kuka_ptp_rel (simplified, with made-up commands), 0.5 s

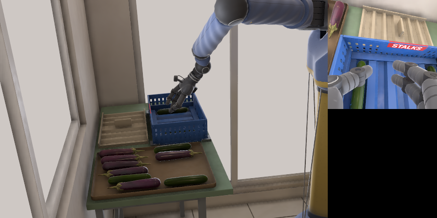R joints 105 25 114 130 38 -43 -74, 240 -862 1009, 8 -62 -78, -92 -34 17, 38, tips 0 -31 176, 15 29 178, -15 29 178. Torso joints 820. Base. Camera 2005 -266 1765, -87 -31 -38, -31 95 -7

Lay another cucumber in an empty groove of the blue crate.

PTP_REL {A1 3.69, A2 -9.58, A3 -0.34, A4 -8.53, A5 0.30, A6 29.61, A7 7.47}
GRIP(37.9)
